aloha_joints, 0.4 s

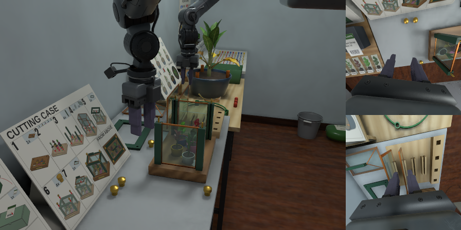R joints 78 58 -117 93 -53 -8 35, 420 -388 181, 0 0 -100, -100 1 0, 24. L joints 88 51 -118 108 -62 -10 -56, 410 287 247, 0 0 -100, -35 -94 0, 42. Torso joints 658. Base. Camera 183 961 571, 20 -90 -38, -97 -23 3
[1.529, 0.899, -2.062, 1.887, -1.077, -0.178, -0.979, 0.45, 1.369, 1.014, -2.050, 1.630, -0.925, -0.137, 0.602, 0.26, 0.658, 0.000, 0.000, 0.000]

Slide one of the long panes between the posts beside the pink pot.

[1.530, 0.900, -2.062, 1.887, -1.077, -0.177, -0.981, 0.45, 1.355, 0.996, -2.046, 1.630, -0.919, -0.149, 0.620, 0.26, 0.658, 0.000, 0.000, 0.000]
